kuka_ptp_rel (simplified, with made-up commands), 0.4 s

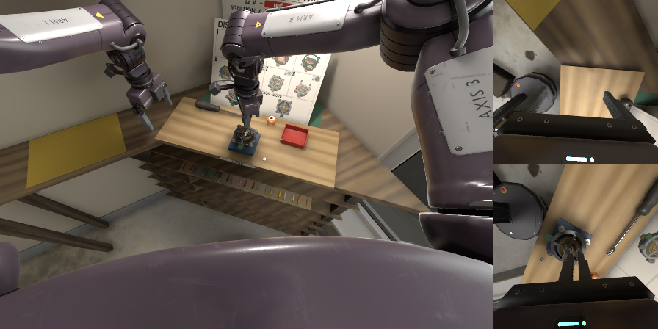R joints 110 6 -125 73 -63 28 -123, 567 -43 109, 1 1 -100, 98 18 1, 9. L joints 108 22 -130 61 -68 30 15, 625 248 114, 0 0 -100, 92 -39 0, 110. Torso joints 756. Base. Camera 125 -4 590, 50 -5 -86, -9 -100 0

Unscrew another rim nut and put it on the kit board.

R: PTP_REL {A1 -3.17, A2 14.23, A3 9.95, A4 15.26, A5 -7.62, A6 -11.85, A7 46.51}
R: GRIP(0.0)
